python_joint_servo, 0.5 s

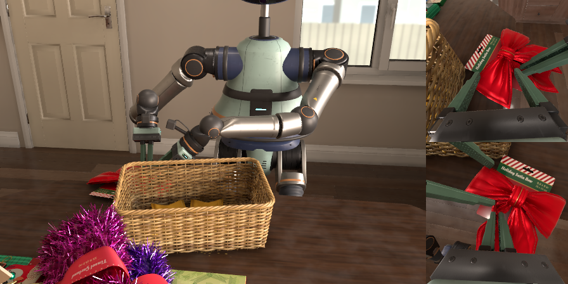R joints -8 46 14 134 -133 88 16, 397 -335 18, 54 7 -84, 13 -99 0, 6. L joints 66 -17 -73 56 -113 47 -12, 465 -300 38, 17 -74 -65, -97 -23 1, 80. Torso joints 213. Camera 1532 13 618, -91 -12 -39, -12 99 -1
right.servo_j([-0.146, 0.805, 0.237, 2.339, -2.323, 1.541, 0.284])
right.gripper.move(0.006)
left.servo_j([1.147, -0.303, -1.277, 0.969, -1.973, 0.816, -0.209])
left.gripper.move(0.080)
torso.move(0.213)

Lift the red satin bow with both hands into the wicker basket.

right.servo_j([-0.142, 0.807, 0.238, 2.335, -2.317, 1.542, 0.283])
right.gripper.move(0.007)
left.servo_j([1.099, -0.383, -1.288, 0.796, -1.939, 0.731, -0.337])
left.gripper.move(0.059)
